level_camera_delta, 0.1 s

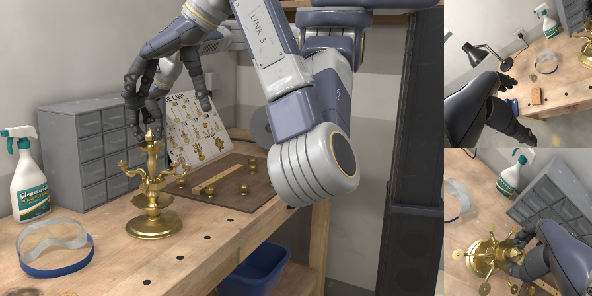R -185 276 1081, 15 99 -8, -87 17 47, 36, tips 15 21 124, 24 72 126, 6 72 125, -10 40 66, -21 39 60. L -82 122 694, 0 100 0, 96 0 -28, 96, tips 15 12 123, 21 -106 124, 4 -106 125, -13 -107 122, -28 -104 102. Base. Camera 536, 0 28 96, 100 0 0

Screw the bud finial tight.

R501500500499450500501t500500500i500500500m500500500l500500500 L500500500500500500500 B500500500
